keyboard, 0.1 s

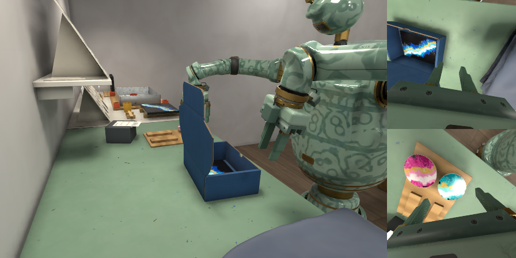R 12 290 1086, 1 100 -1, 91 -1 -41, 110. L 186 220 543, -19 97 16, 25 20 -95, 40. Base. Camera 391, 1 30 95, 100 -2 0

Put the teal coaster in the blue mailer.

R> f20 s1 x6
